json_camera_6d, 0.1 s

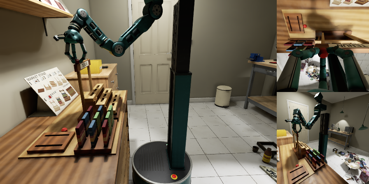R -345 -177 865, 2 95 33, 48 -29 83, 24, tips 0 -20 151, 18 10 151, -18 10 151. Base. Camera 472, -3 -95 -32
{"arm": {"position": [-0.345, -0.177, 0.865], "rotation": [-0.877, -0.143, 0.458, 0.479, -0.294, 0.827], "gripper": 0.024, "thumb": [0.000, -0.020, 0.151], "index": [0.018, 0.010, 0.151], "middle": [-0.018, 0.010, 0.151]}, "base": [0.000, 0.000, 0.000]}

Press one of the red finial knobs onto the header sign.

{"arm": {"position": [-0.345, -0.171, 0.868], "rotation": [-0.877, -0.140, 0.459, 0.479, -0.298, 0.825], "gripper": 0.009, "thumb": [0.000, -0.007, 0.145], "index": [0.002, 0.000, 0.142], "middle": [-0.002, 0.000, 0.143]}, "base": [0.000, 0.000, 0.000]}
